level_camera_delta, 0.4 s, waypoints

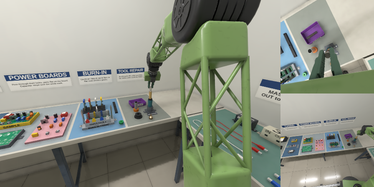R 79 282 821, -4 91 40, 99 0 12, 16. Base. Head -10 22. Camera 1248, 0 37 93, 100 0 0

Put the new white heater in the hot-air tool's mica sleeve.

R500511500500500500484 E499500
